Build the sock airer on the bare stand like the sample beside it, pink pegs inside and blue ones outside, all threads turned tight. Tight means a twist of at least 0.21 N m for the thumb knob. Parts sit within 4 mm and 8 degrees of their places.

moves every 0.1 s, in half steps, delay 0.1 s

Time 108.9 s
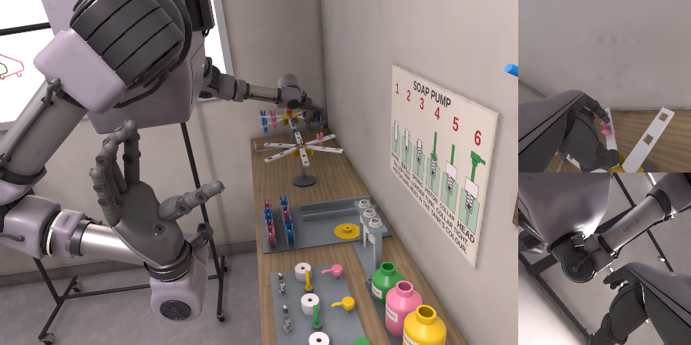C527 R466545346561425474425435509096t515488623i526605624m505606625r484606622l460602603e387561368 L535633592500600501424501435030t515484624i523423626m505456572r489460565l473462558e441559547

L460526398498516498500
L460530400498516498500m500500501
L459534402498514500500
L461532402498514500500
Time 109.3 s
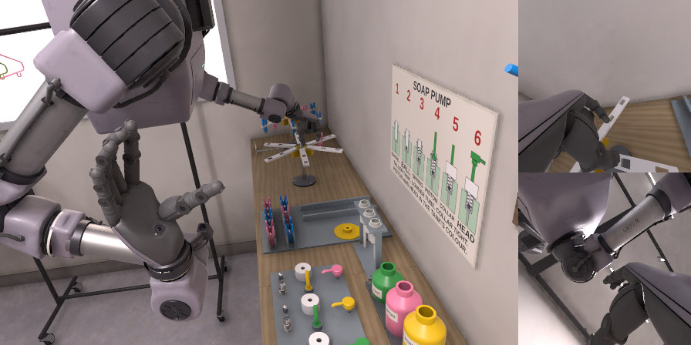C527 R466545346561425474425435509096t515488623i526605624m505606625r484606622l460602603e387561368 L526638571501600501418501443030t515484624i523423626m505456574r489460566l473463559e429560544

L461532404498514500500
L461532402498514500500
L461532404498514500500
L461530404498514500500
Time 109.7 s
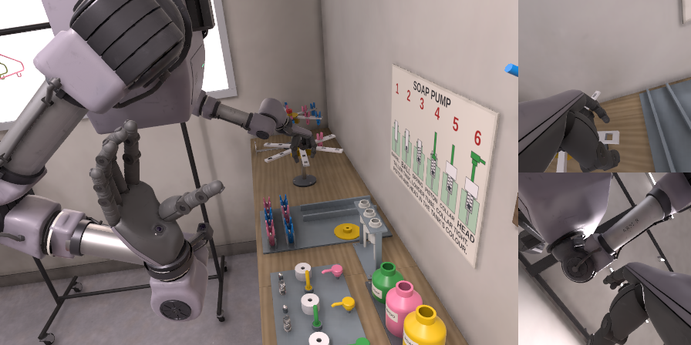C527 R466545346561425474425435509096t515488623i526605624m505606625r484606622l460602603e387561368 L517646548501600500412501453030t515484624i523423626m505456574r489460566l473463559e419568532

L461530406500514500500
L461532402500514500500
L461532402498514500500
L461532402498514500500
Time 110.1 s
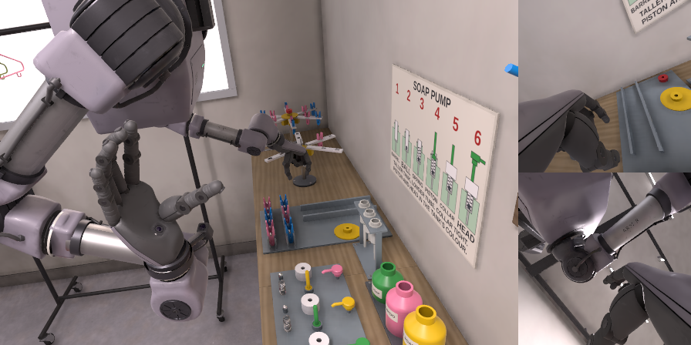C527 R466545346561425474425435509096t515488623i526605624m505606625r484606622l460602603e387561368 L510652530501600501408501461030t515484624i523423626m505456574r489460566l473463559e409576513

L461530406500512500500
L461530406500512502500
L463534410498512502500
L469538423498512500500
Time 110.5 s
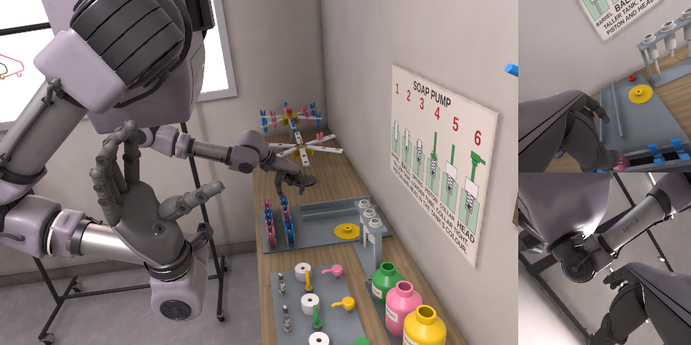C527 R466545346561425474425435509096t515488623i526605624m505606625r484606622l460602603e387561368 L501659508500600501405500470030t515484624i523423626m505456574r489460566l473463559e403580490

L481540456
L490540481
L500526498
L500512502
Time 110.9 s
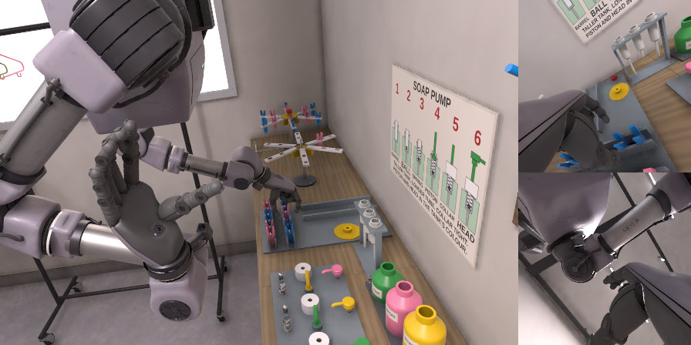C527 R466545346561425474425435509096t515488623i526605624m505606625r484606622l460602603e387561368 L498666502500600500404500473030t515484624i523423626m505456574r489460566l473463559e404582482

hold
hold
hold
L500518500500502500500t500498500i500503500
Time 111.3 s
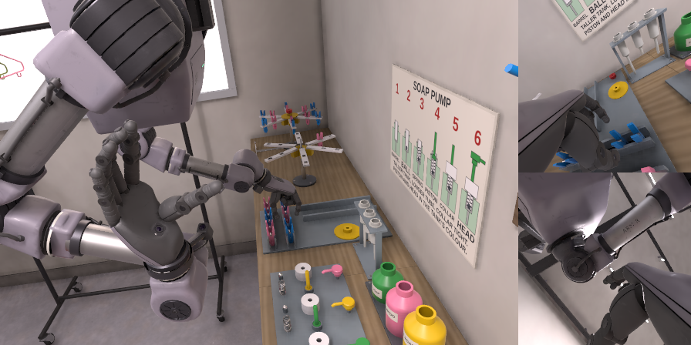C527 R466545346561425474425435509096t515488623i526605624m505606625r484606622l460602603e387561368 L498667502500600500404500473030t515484624i523423626m505456574r489460566l473463559e404582482

L500536502t500494500i499507500
L500536502500502500500t500491500i499510500
L500524502t500489500i499511500
L500510500t500489500
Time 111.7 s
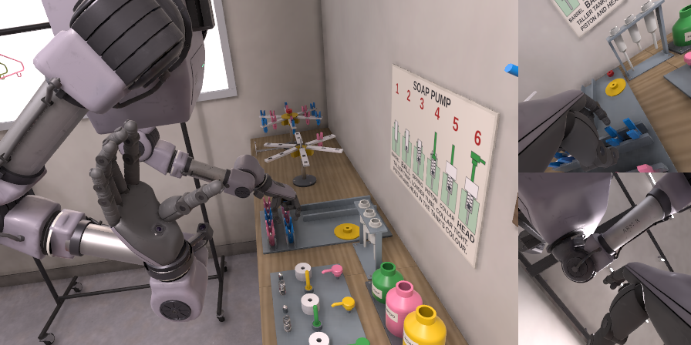C527 R466545346561425474425435509096t515488623i526605624m505606625r484606622l460602603e387561368 L498673502500600500403500474019t515478625i522431626m505456574r489460566l473463559e407584482

L500504500t500494500i499507499
Lt500499500i500503499
Lt500497499i499507498
Lt501491497i499511496m500500497r500499498l500500498
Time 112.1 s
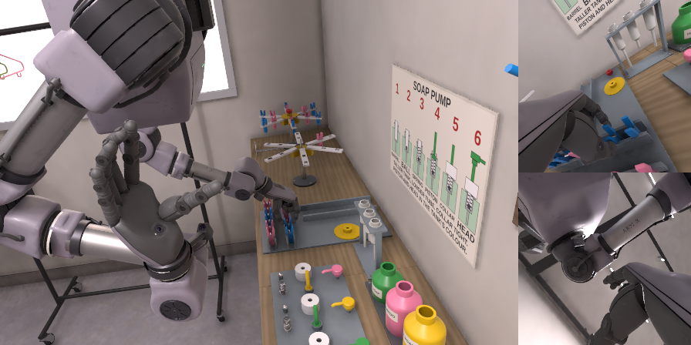C527 R466545346561425474425435509096t515488623i526605624m505606625r484606622l460602603e387561368 L498673502500600500403500474011t515472625i522437626m505456574r489460566l473463559e407584482

Lt502487496i499514496r500500497
Li499513496m500500497r500500497l500500497
Lt502487497m500500497r500500497
Lm500500497r500500497l500500498
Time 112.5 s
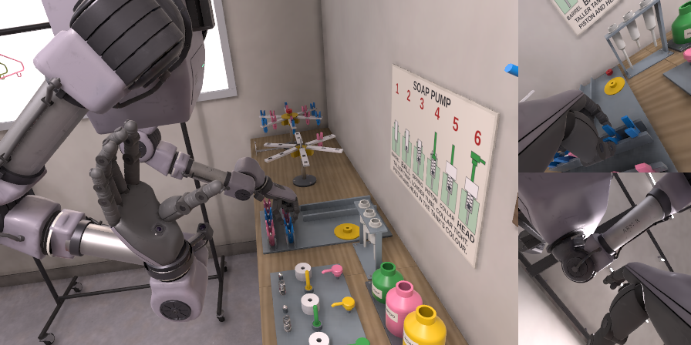C527 R466545346561425474425435509096t515488623i526605624m505606625r484606622l460602603e387561368 L498674502500600500403500474009t514471624i522438626m505456570r489460562l473463557e407584482

Lm500500497l500500498
L500496500m500500497r500499497l500500498
L500480500
L500464500m500500497r500499497l500499498
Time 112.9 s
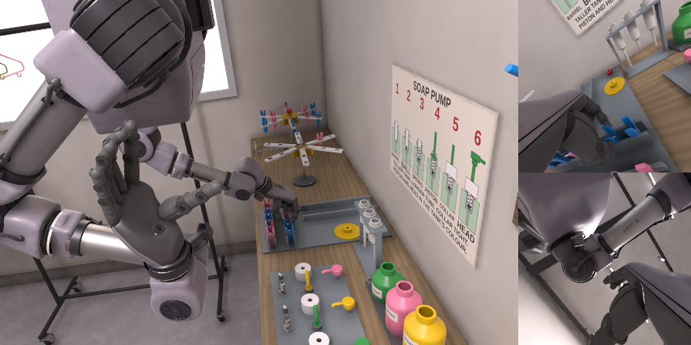C527 R466545346561425474425435509096t515488623i526605624m505606625r484606622l460602603e387561368 L498672502500600500403500474009t514471624i522438626m505456567r488459559l473463554e406583482

L500450500
L500442502500498500500m500500497r500499498l500499498
L503430512500490500500
L511422525500480500500
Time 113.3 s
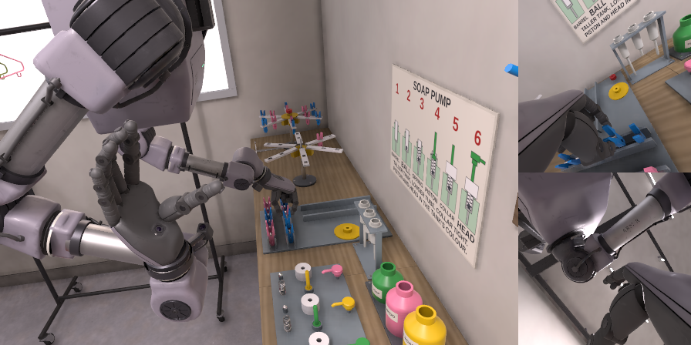C527 R466545346561425474425435509096t515488623i526605624m505606625r484606622l460602603e387561368 L498662503500600500404500473009t514471624i522438626m505456564r488458556l473462552e402580484

L522434552500460500500m500499499r500499499l500499499
L531450573500442500500
L534458587500432500500
L536460586502430500500
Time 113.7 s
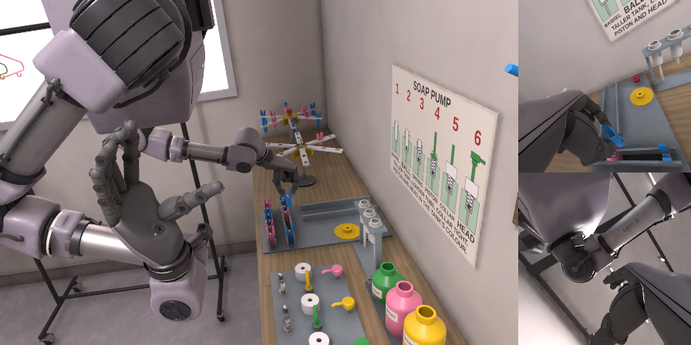C527 R466545346561425474425435509096t515488623i526605624m505606625r484606622l460602603e387561368 L504648517500600499421499439010t514471624i522438626m505455563r488457555l472461551e405581494

L536462588502430502500
L536462588502430502500
L537460590502428502500
L534460589500430502500
